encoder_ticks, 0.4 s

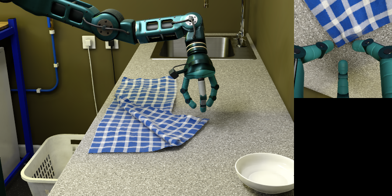R joints 48 62 35 -40 -85 -99, 441 -506 967, 6 -7 -100, 61 79 -2, 37, tips 0 -27 152, 23 13 152, -23 13 152. Torso joints 691. Camera -425 -1362 1432, 57 75 -34, 79 -62 -3
2594,2755,2449,1597,1084,917,37,0,-27,152,23,13,152,-23,13,152,691

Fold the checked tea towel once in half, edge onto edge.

2603,2704,2544,1644,1149,732,37,0,-26,152,23,13,152,-23,14,152,691
